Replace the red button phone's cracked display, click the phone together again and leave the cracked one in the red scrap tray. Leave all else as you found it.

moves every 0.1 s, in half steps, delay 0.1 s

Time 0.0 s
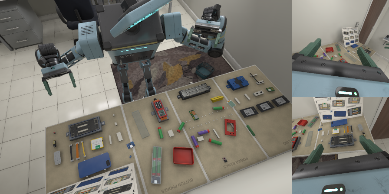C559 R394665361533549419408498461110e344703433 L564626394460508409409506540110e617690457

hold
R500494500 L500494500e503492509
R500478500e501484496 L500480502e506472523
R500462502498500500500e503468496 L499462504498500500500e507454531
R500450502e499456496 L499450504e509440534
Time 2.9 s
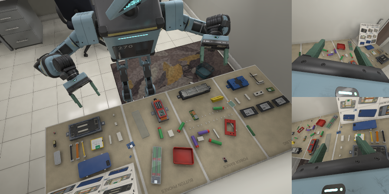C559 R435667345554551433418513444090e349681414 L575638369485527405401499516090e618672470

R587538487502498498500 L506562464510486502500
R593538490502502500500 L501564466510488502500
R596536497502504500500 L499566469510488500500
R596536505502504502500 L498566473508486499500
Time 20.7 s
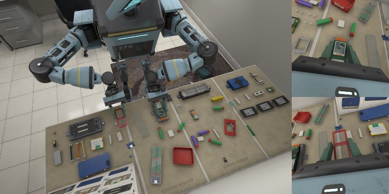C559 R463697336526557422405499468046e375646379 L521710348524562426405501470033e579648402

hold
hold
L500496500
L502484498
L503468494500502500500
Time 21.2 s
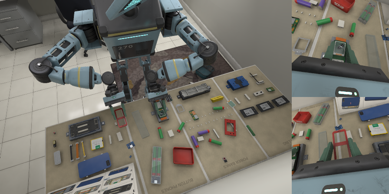C559 R463697336526557422405499468046e375646379 L521709348524562426405501469033e579648402

L510456477500506500500
L522450453500510500500e526460516
L533460432500514500500e531466521
L539476419500518500500e529480521
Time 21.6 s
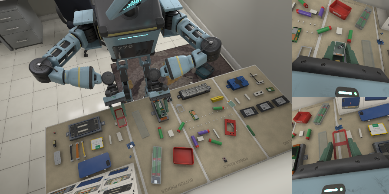C559 R463697337526557422405499468046e375646379 L525699341520562425403501475033e584641406

L540488413500518500500e522492516
L540496415500518500500e515498510
L540498415498518500500e511500508
L540500415498518500500e502506500
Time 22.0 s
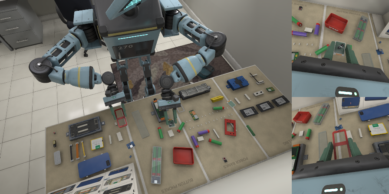C559 R463697336526557422405499468046e375646379 L534697322510563423401501488033e588640408

L539502417500518500500e495506495
L537502421500518500500e489504492
L531504428500516502500e482504487
L528510440500512500500
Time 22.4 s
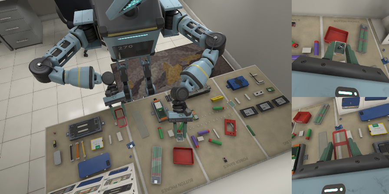C559 R463697336526557422405499468046e375646378 L542697304500563422400501501033e585640406

L519518456500508500500
L510526475500506500500
L506522489
L503510496
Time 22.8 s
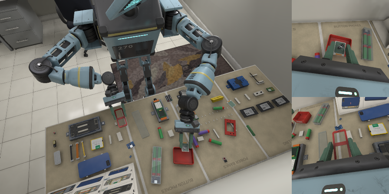C559 R463697336526557422405499468046e375646378 L546701296495563422400500507033e582643404

hold
hold
L496506487
L496516473
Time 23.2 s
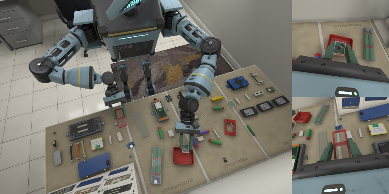C559 R463697336526557422405499468046e375646379 L546702295495563422400501507033e581644403

L495534465
L495550467
L495554479
L500546490
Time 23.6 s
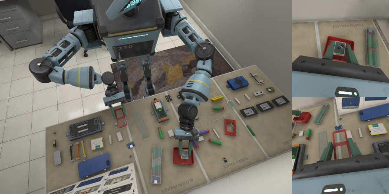C559 R463697336526557422405499468046e375646378 L545711288495563422400501507033e573652399

L500530498
L500514500
hold
L500502500
